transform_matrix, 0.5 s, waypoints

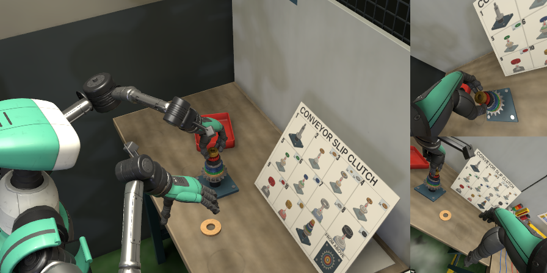R 418 -232 225, 0 0 -100, 100 0 0, 96, tips 15 -12 123, 21 106 124, 4 106 125, -13 107 122, -28 104 102. L 596 23 145, 0 0 -100, -93 -37 0, 33, tips 15 -23 124, 24 -71 126, 6 -70 125, -10 -40 66, -21 -39 60. Base. Camera 180 -1015 1117, 28 72 -63, 91 -40 -6
right matrix: 0.000 1.000 -0.001 0.418 1.000 0.000 0.000 -0.232 0.000 -0.001 -1.000 0.225; gripper: 0.096; thumb: 0.015 -0.012 0.123; index: 0.021 0.106 0.124; middle: 0.004 0.106 0.125; ring: -0.013 0.107 0.122; little: -0.028 0.104 0.102
left matrix: 0.370 -0.929 -0.005 0.596 -0.929 -0.370 0.001 0.023 -0.003 0.004 -1.000 0.145; gripper: 0.033; thumb: 0.015 -0.023 0.124; index: 0.024 -0.071 0.126; middle: 0.006 -0.070 0.125; ring: -0.010 -0.040 0.066; little: -0.021 -0.039 0.060
base: 0.000 0.000 0.000

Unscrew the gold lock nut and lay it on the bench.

right matrix: 0.000 1.000 0.000 0.418 1.000 0.000 0.000 -0.232 0.000 0.000 -1.000 0.225
left matrix: 0.388 -0.922 -0.005 0.596 -0.922 -0.388 0.001 0.023 -0.003 0.004 -1.000 0.146; gripper: 0.021; thumb: 0.015 -0.028 0.124; index: 0.024 -0.063 0.126; middle: 0.006 -0.065 0.125
